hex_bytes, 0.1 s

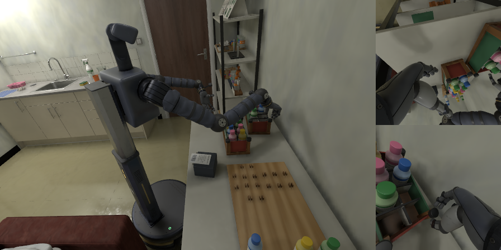R 441 643 976, 1 100 -1, 92 -1 39, 33, tips 15 23 124, 24 70 125, 6 71 126, -10 40 65, -22 39 58. L 107 600 1197, 44 -7 -90, 4 -99 9, 96, tips 15 12 123, 21 -106 124, 4 -106 125, -13 -107 122, -28 -104 102. Base. Camera 1572, -7 54 84, 99 13 0

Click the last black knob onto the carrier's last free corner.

80584A7F4800800800A84800800800800800800800800800800800800800800800800800800800800800000800800800800800800800800800800800800800800800800800800
